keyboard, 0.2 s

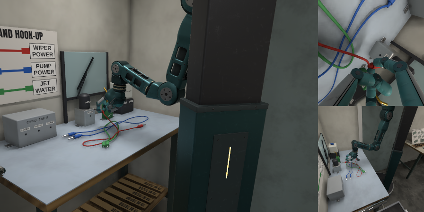R -257 304 1056, -59 72 35, -62 -69 37, 22, tips 0 29 105, 12 7 151, -12 7 151. Base. Camera 391, 1 24 97, 100 -5 0

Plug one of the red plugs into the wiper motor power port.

> a1 f5 l1 x15
